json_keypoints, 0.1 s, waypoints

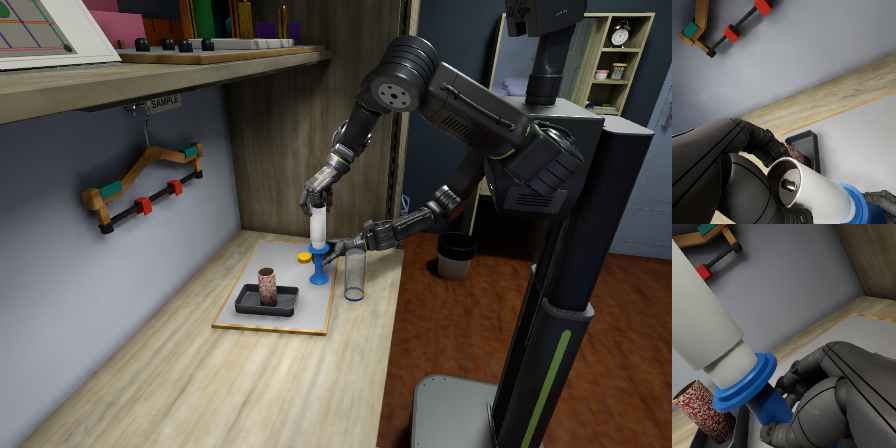R 541 94 76, 40 88 -26, 91 -42 0, 18, tips 12 21 105, 19 52 105, 4 52 105, -9 36 47, -18 35 43. L 540 101 233, -3 1 -100, -80 -59 2, 37, tips 13 -13 105, 20 -63 105, 5 -63 105, -8 -34 52, -18 -33 46. Base. Camera 292 941 634, 21 -87 -45, -97 -23 1
{"right": {"points": [492.4, -11.1, 107.8, 523.7, 102.1, 76.5, 558.3, 86.1, 76.4], "thumb": [11.8, 21.3, 104.7], "index": [19.4, 51.7, 105.3], "middle": [4.1, 52.4, 105.2], "ring": [-8.8, 35.9, 46.9], "little": [-18.4, 34.9, 42.5]}, "left": {"points": [543.4, 99.1, 352.8, 516.9, 83.6, 233.3, 563.0, 117.6, 232.4], "thumb": [12.5, -13.4, 104.7], "index": [20.3, -63.4, 104.7], "middle": [5.4, -63.1, 105.0], "ring": [-8.0, -33.8, 51.6], "little": [-17.7, -33.1, 46.2]}, "base": [0.0, 0.0, 0.000]}

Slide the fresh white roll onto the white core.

{"right": {"points": [492.2, -10.4, 105.6, 530.7, 99.5, 74.3, 551.7, 89.7, 74.4], "thumb": [9.5, 48.6, 94.5], "index": [17.2, 36.0, 99.4], "middle": [4.6, 41.4, 100.8], "ring": [-9.0, 36.1, 46.8], "little": [-18.1, 34.9, 42.5]}, "left": {"points": [543.5, 99.3, 336.8, 522.6, 87.8, 217.2, 557.7, 113.6, 216.5], "thumb": [12.6, -17.1, 104.3], "index": [20.0, -62.1, 105.3], "middle": [5.4, -61.2, 104.5], "ring": [-8.1, -33.9, 51.5], "little": [-17.4, -33.1, 46.1]}, "base": [-0.3, 0.4, 0.000]}
